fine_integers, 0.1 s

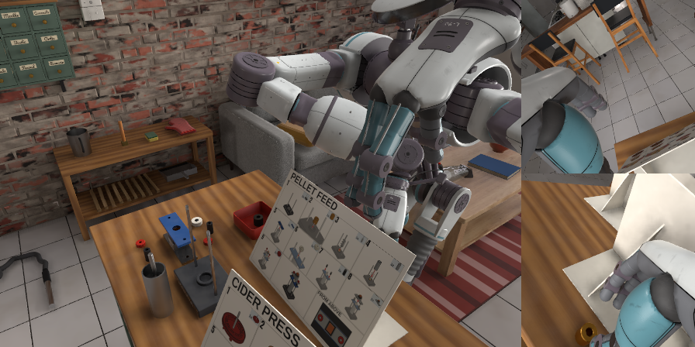R 368 278 115, 0 1 -100, 87 50 1, 47, tips 22 24 153, 34 92 155, 9 92 155. L 679 524 575, 0 0 -100, -98 -19 0, 119, tips 21 14 152, 30 -130 154, 6 -130 154. Base. Camera 989 773 793, -40 -76 -51, -87 48 -3
36845,27768,11494,-15743,-27091,-190,4723,2152,2422,15333,3364,9183,15514,901,9187,15455,67853,52395,57531,24274,-19933,9,11900,2147,1366,15190,2991,-12960,15360,582,-13011,15448,0,0,0

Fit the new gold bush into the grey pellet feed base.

37397,27718,8858,-16639,-26547,-190,4793,2166,2380,15335,3361,9200,15512,897,9175,15451,67886,52366,57592,24276,-19935,8,11900,2147,1366,15190,2992,-12960,15360,582,-13011,15448,10,5,3
